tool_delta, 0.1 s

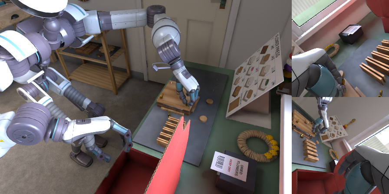R -133 532 345, 42 88 -21, 86 -31 42, 46, tips 22 25 153, 30 92 154, 6 91 154. L 147 658 675, 5 100 -6, -71 8 70, 0, tips 23 -47 150, 24 -73 153, 9 -54 84. Base. Camera 740, -5 67 74, 100 7 0

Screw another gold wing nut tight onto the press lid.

R500500500500500500501t500500500i500501500m500500500 L500500500500501515500t500493498i502511497m500500496 B500500500
